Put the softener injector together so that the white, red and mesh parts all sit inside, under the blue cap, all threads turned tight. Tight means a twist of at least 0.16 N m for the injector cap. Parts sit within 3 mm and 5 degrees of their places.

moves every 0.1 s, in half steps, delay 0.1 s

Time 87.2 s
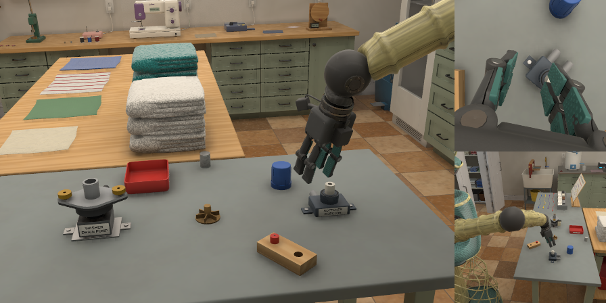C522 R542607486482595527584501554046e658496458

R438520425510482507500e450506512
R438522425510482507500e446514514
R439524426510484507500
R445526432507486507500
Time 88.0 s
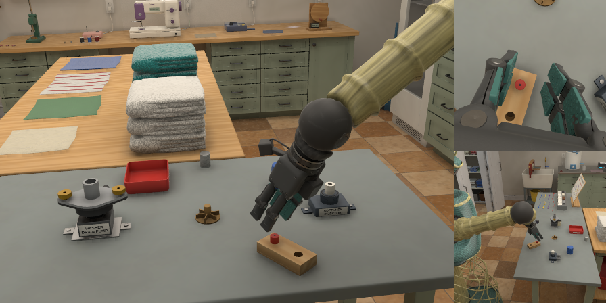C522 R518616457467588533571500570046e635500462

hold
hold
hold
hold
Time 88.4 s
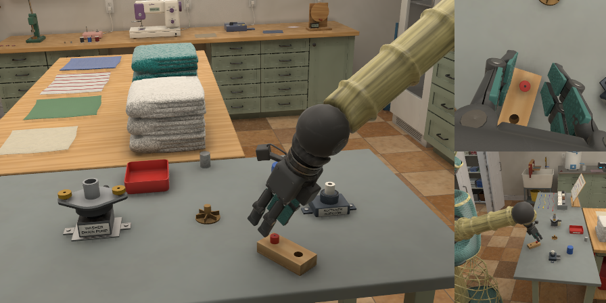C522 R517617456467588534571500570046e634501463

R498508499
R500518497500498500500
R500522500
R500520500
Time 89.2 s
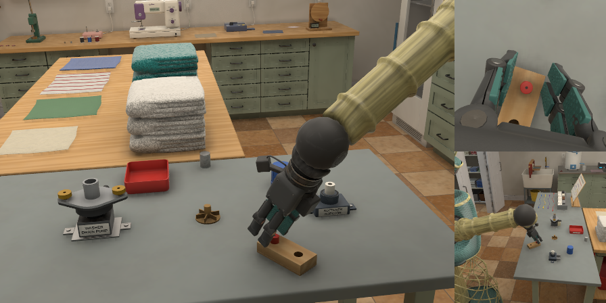C522 R517623456467588533570500571046e632505464

hold
R500500500500500500463
hold
hold
hold
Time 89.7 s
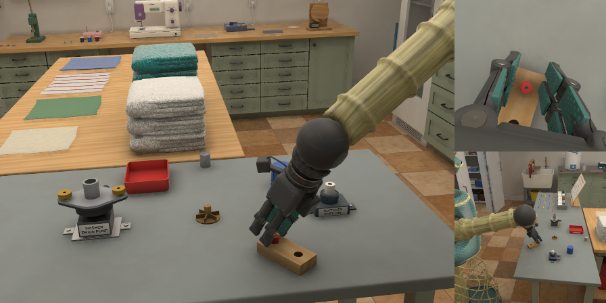C522 R517623456467588533570500571027e632505464

hold
hold
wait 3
R498488499
R502476501500502500500
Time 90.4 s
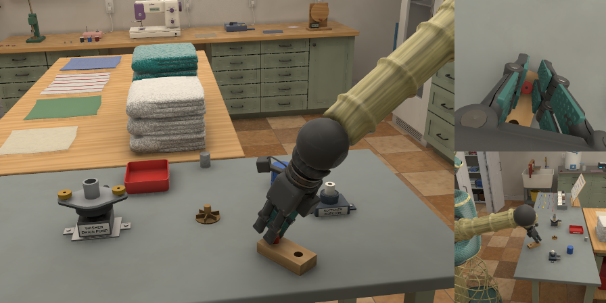C522 R517623456467588533570500571016e632505464

R512462511500504500500
R526456526500508500500
R548458546500512500500
R564466562500516500500
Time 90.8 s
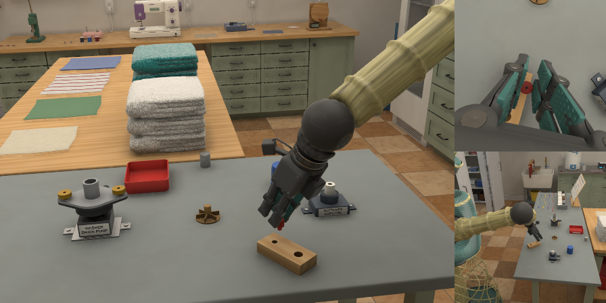C522 R521615461468588535574500568016e637500462

R572472572500518500500
R574478576500520500500
R574480576500520500500
R573486573500520497500
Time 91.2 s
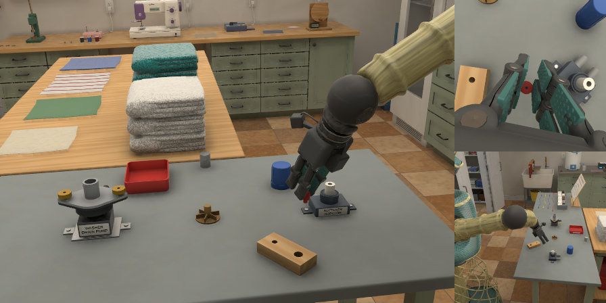C522 R537609477473588539582501557016e654497459

R570490568501518498500
R560494561501514498500e554510489
R541500543500508500500e536512494
R524506524500504500500e517508497
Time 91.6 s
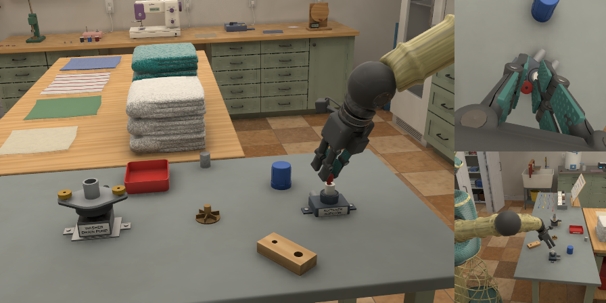C522 R551607491478588541588500547016e668497456

R510506510e506504499
R502502501501502498500e502502501
Re499500502
hold
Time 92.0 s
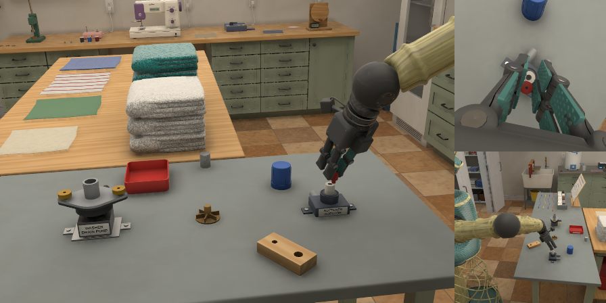C522 R554608493479588542589500545016e671498455

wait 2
R499500502
R497500505
R497500508
R496502509
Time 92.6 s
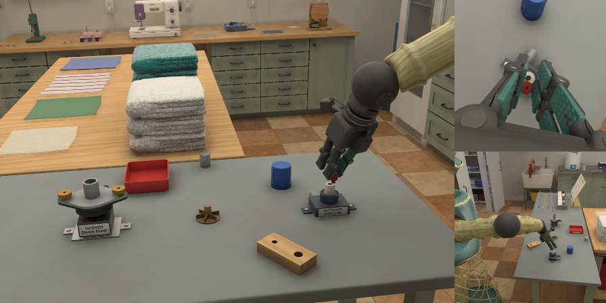C522 R553608494479588542589500545016e670498456

R497502508
R497502508
R497502508
R498504506
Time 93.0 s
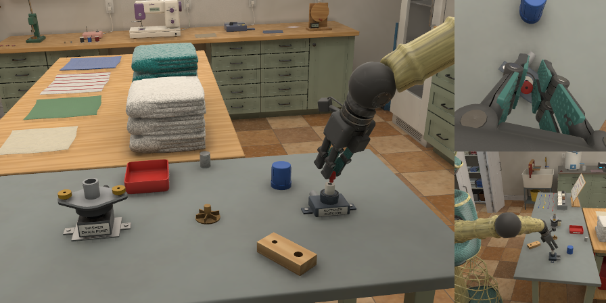C522 R553609496479588542589500545016e669499456

R499506504
R499508502
R500510500
R500510500
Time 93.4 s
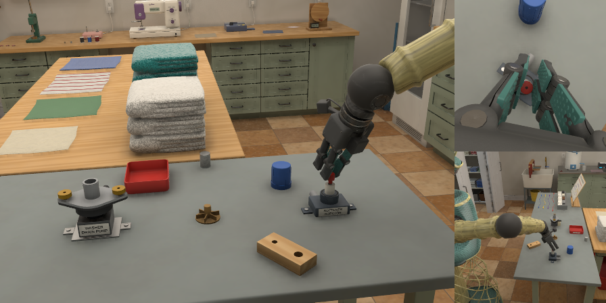C522 R553610497479588542589500545016e669500457

R500510500
R498512499
R498514499
R500516500
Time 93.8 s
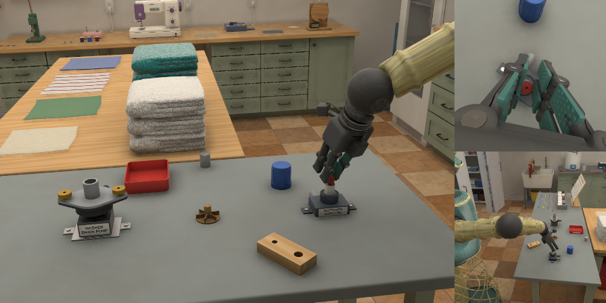C522 R553612497479588542589500545016e668501457

R500516500
R500518500
R500524500
R500502500
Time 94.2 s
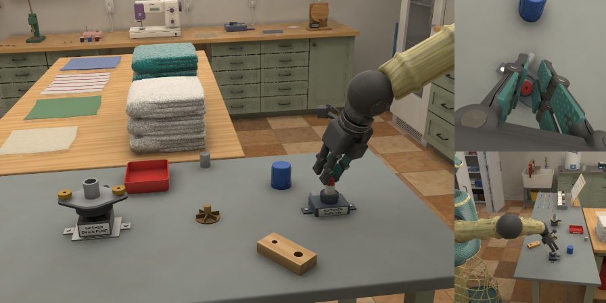C522 R553613497479588542589500545016e668501458

hold
hold
hold
hold
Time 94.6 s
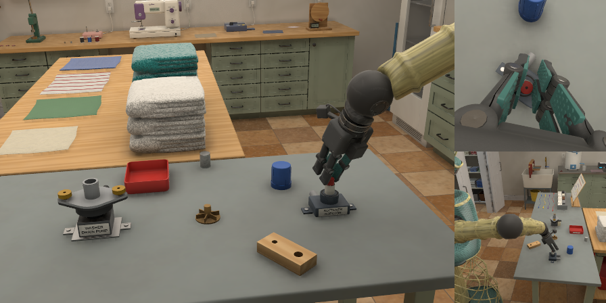C522 R553613497479588542589500545016e668501457

hold
R500500500500500500522
hold
R500498500
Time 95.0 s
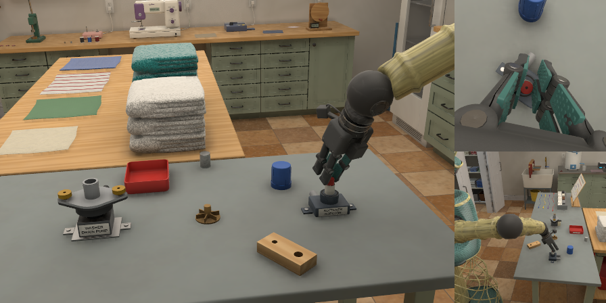C522 R553613497479588542589500545021e668501457

hold
hold
hold
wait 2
R498488499
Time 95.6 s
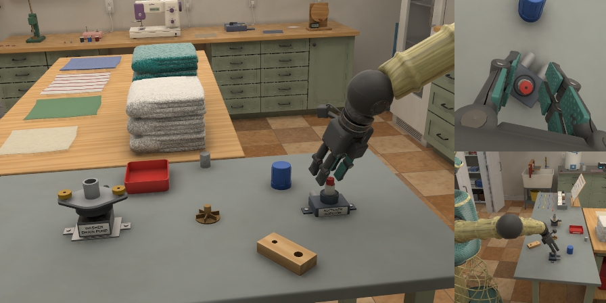C522 R553613497479588542589500545038e668501457

R497476500
R485470511500498500500
R466472528
R444482546502498501500
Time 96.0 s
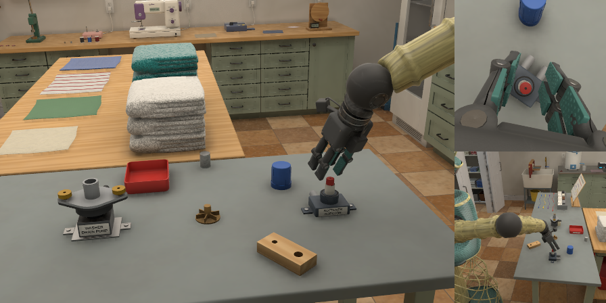C522 R551608498478588542589500546038e668499457

R428492562502496501524
R419498568502496501500
R419504568503496502500
R420506569503496502500
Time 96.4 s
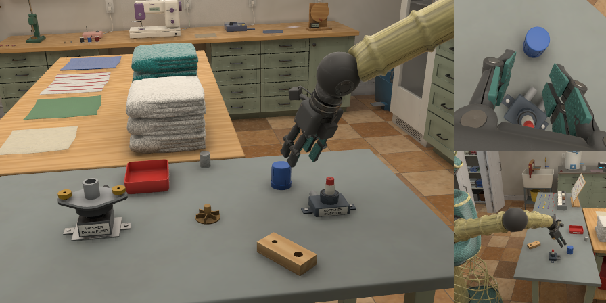C522 R537606510477588541588500548061e654499460

R419508570503496502500
R417510569503494502500
R417510569503494502500
R419510570505496503500
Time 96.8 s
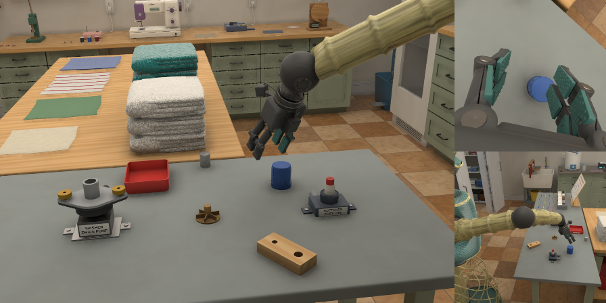C522 R519608525475587542586500551062e636506464

R420512569506496502500
R419512568504494501500
R417512569503496502500
R419514570505496503500
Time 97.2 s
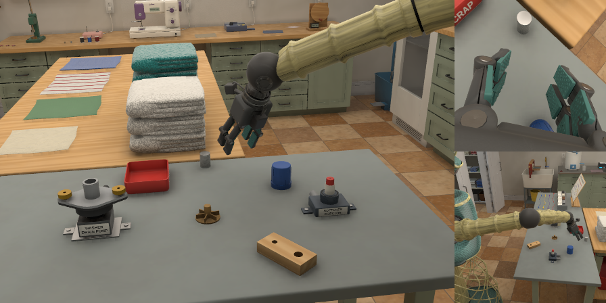C522 R501610541473587542584500554062e618517467

R420516569505496503500
R426516563503496502500
R435516555504498501500
R455516540
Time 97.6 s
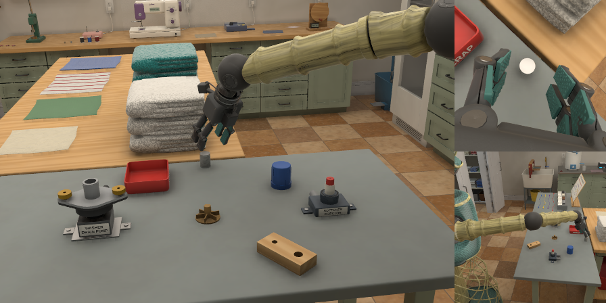C522 R484614555470586542582501557062e597532466

R474514523
R490508510
R498502503502500501500
hold
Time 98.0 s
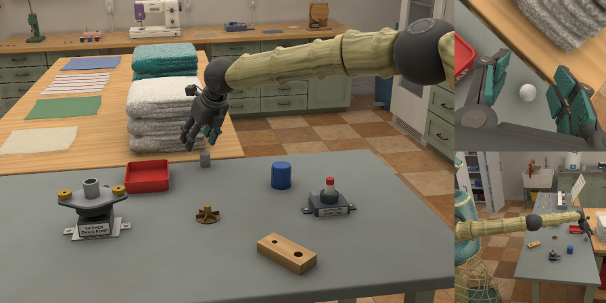C522 R477617561470585543582500557062e586541463

hold
R505506496
R511514495
R513524495
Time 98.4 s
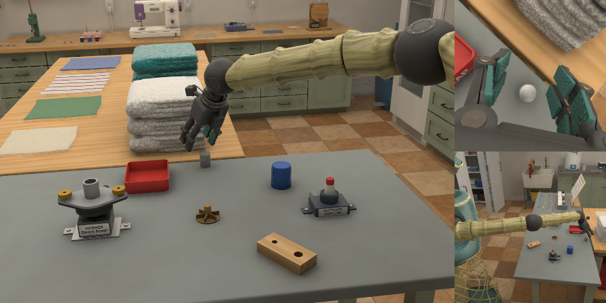C522 R477617561470585543582500557062e587541463

R511534495
R507532497
R501524498
R498516499
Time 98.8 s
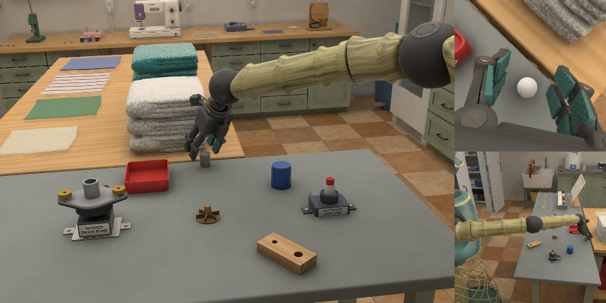C522 R480624560470585543582500557062e589543464

R498510499
R500504500
hold
R501500498500500500460
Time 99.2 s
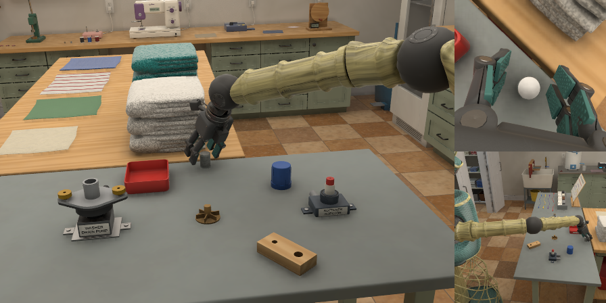C522 R479626560470585543582500557062e588545464

R500500500500500500460
R500500500500500500460
R500500500500500500472
hold
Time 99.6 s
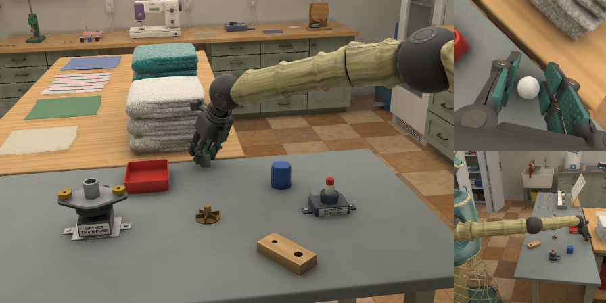C522 R480626560470585543582500557028e588545464

hold
hold
R498498499500500500490
hold
hold
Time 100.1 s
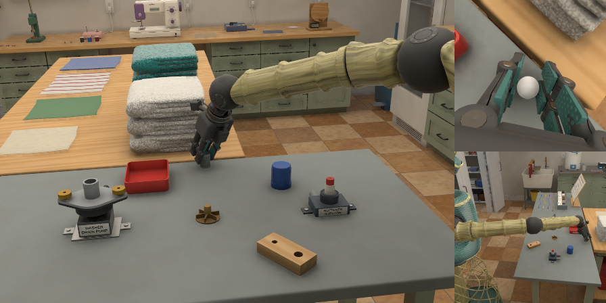C522 R480626560470585543582500557027e588545464

R501500498
hold
hold
hold
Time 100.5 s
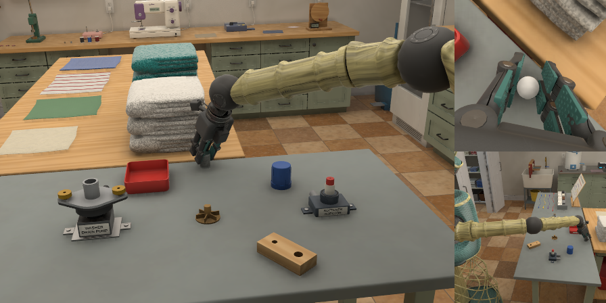C522 R480626560470585543582500557027e589545464

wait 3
R501488498
R505472496
R515450486
R528436473500502500500
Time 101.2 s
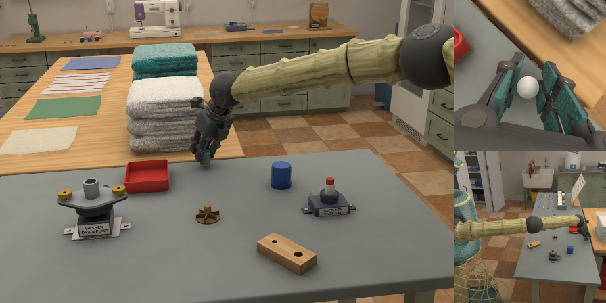C522 R480624560470585543582500557027e590542464

R549434458500504500500
R565446443
R573460434497504500500
R577472432
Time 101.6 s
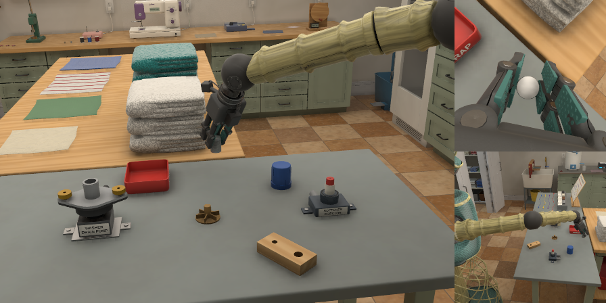C522 R490611551470584545583500556027e606525467

R578482430497504498500
R579486428497504498500
R579490428498504499500
R581494430498504499500
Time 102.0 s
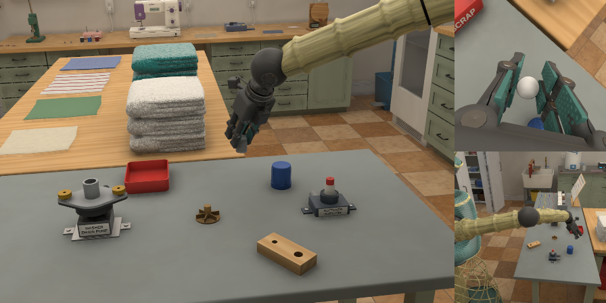C522 R507606536472584545585500553027e625510466

R579494428497506498500
R580496427
R580496427498504499500
R581496430498504499500
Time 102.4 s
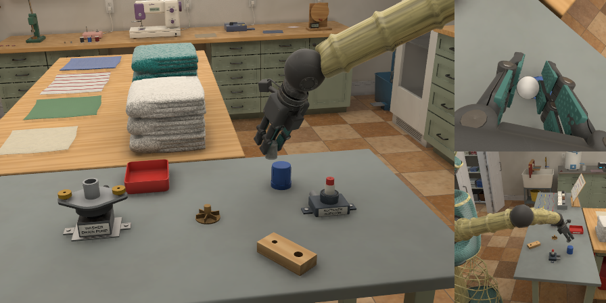C522 R524604521474585546587500550027e643501462

R579496428498504499500
R578498430498504499500
R573502434498504499500
R563504441498504499500
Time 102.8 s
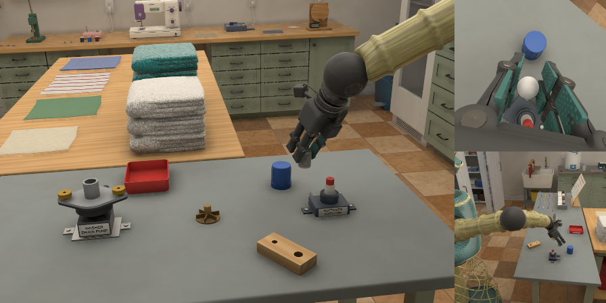C522 R542603506475584547588500547027e660496458

R546510459
R526510477
R510506490
hold
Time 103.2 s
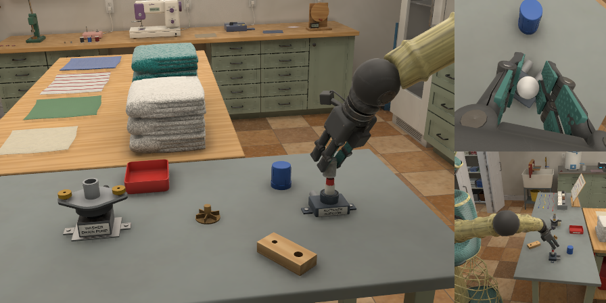C522 R553605496476585547589500546027e670496455

hold
R500508500
R500516500
R498520499
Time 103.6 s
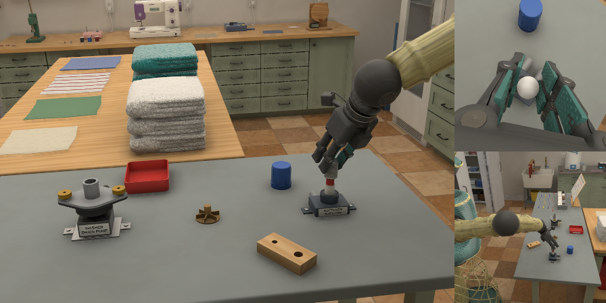C522 R553606496476585547589500546027e670497455

R498520499
R501518498
R501514498
R500510500
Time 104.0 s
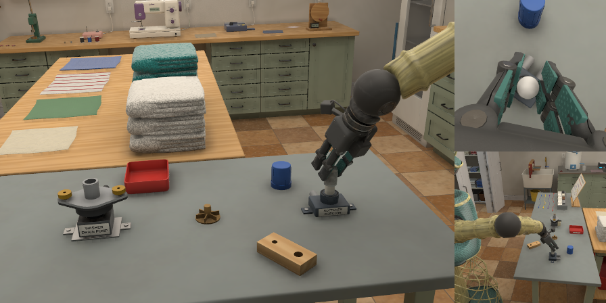C522 R553610496476585547589500546027e670499456

hold
hold
R500506500
R501502498
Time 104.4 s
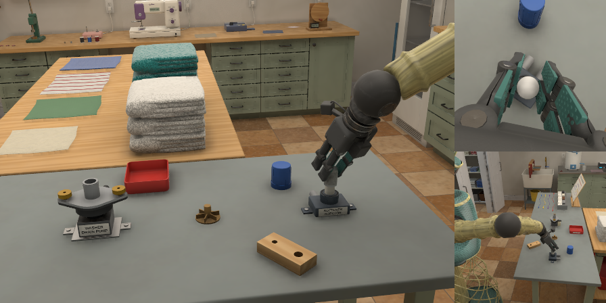C522 R553610496476585548589500546027e669499456

hold
R502502501
hold
R502504501
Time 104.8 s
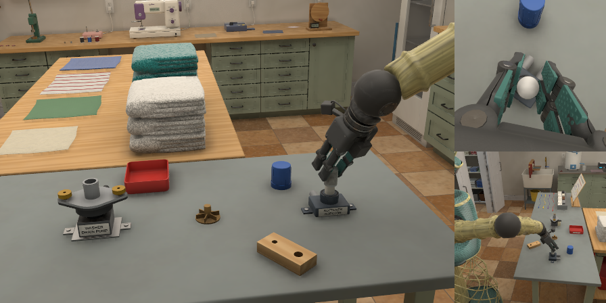C522 R553610496476585547589500546027e670499456

R500506500
R500508500
hold
hold
R500506500e503508502
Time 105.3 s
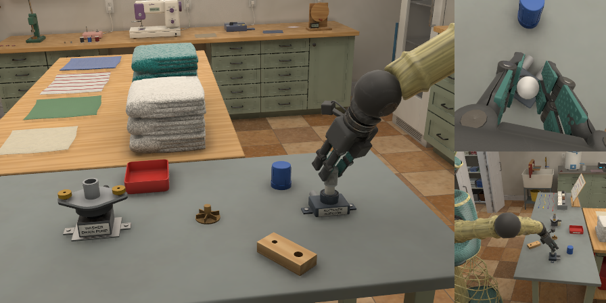C522 R553610496476585547589500546027e670499456

R500502500
hold
R498502499
R497502500
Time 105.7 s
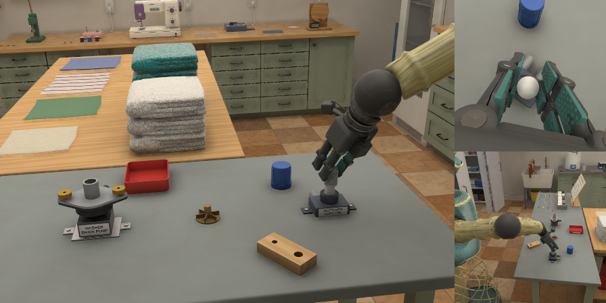C522 R553610496476585547589500546027e670500456

R497504500
R497506500
R498508499
hold
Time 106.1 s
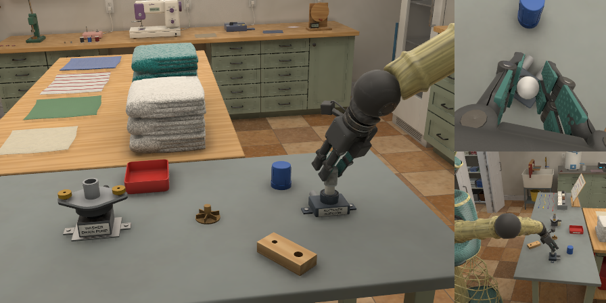C522 R553610496476585547589500546027e670500456

R500510500
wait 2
R500506500
R500502500
hold
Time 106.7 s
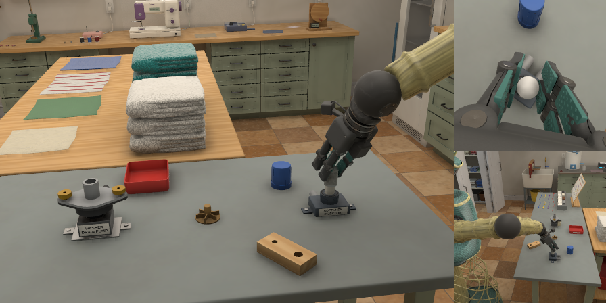C522 R553610496476585548589500546027e670500456

R503502500
hold
R502504501
R500506500
